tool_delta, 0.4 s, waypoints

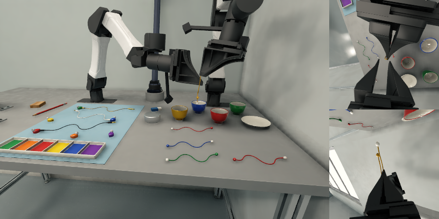R 109 105 528, 84 8 -53, 53 4 85, 0. L 119 71 518, -25 96 -10, 52 22 83, 25. Camera 263, 0 34 94, 100 0 0

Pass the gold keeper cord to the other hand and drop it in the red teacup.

R500506505501512509500 L472483493505498501525
